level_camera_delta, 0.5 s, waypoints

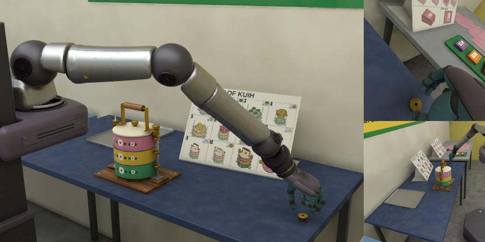R 340 613 1134, 3 98 17, 97 1 -22, 35, tips 15 22 125, 24 72 126, 7 72 125, -10 40 66, -21 39 59. Base. Camera 659, 0 30 95, 100 1 0

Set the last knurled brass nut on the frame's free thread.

R500529502500500499500t500500500i500500500m500500500r500500500l500500500
